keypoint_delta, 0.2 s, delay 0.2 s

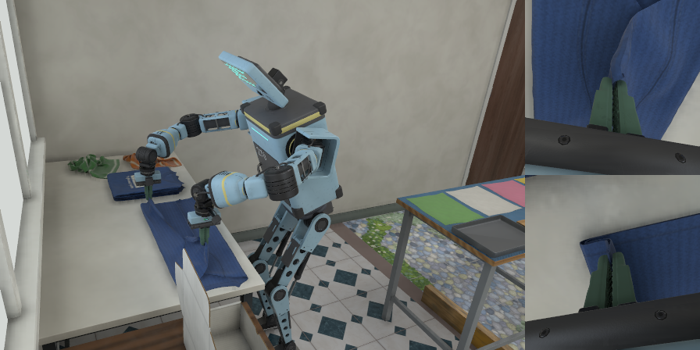R -476 914 1747, 0 100 -1, 92 0 40, 3. L -168 870 1333, 0 100 0, -91 0 -42, 4. Base. Camera 1769, 2 40 91, 100 -6 0

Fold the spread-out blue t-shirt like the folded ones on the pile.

R503512502505501501496501498 L517550508504500502496500498
